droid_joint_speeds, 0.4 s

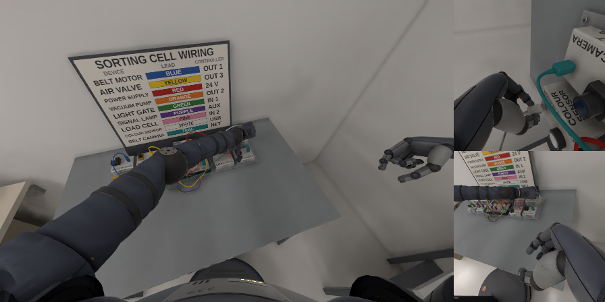R joints 66 103 -71 100 144 -76 -11, 343 -414 1155, -41 64 -65, 91 35 -22, 16, tips 15 25 124, 15 68 125, 7 44 74, -10 40 66, -21 39 59. L joints 65 -10 -99 29 23 -15 -3, 750 -87 895, 77 23 -60, -25 97 5, 5, tips 16 -32 125, 16 -60 126, 7 -45 64, -10 -42 57, -22 -42 52. Torso joints 790. Base. Head 0 50. Camera 127 -1 1496, 64 0 -77, 0 -100 0

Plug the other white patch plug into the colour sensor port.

[0.00, 0.00, 0.00, -0.01, 0.00, -0.01, 0.00, 0.84, 0.000, 0.000, 0.000, 0.000, 0.000, 0.000, 0.000, 0.000, 0.000, 0.000, 0.000, 0.000, 0.000, 0.000, 0.000, -0.01, -0.01, 0.02, -0.03, 0.01, 0.01, -0.03, 1.00, 0.001, 0.000, -0.002, 0.000, 0.000, 0.000, 0.000, 0.000, 0.000, 0.000, 0.000, 0.000, 0.000, 0.000, 0.000, -0.002, 0.000, 0.000, 0.000, 0.00, 0.00]
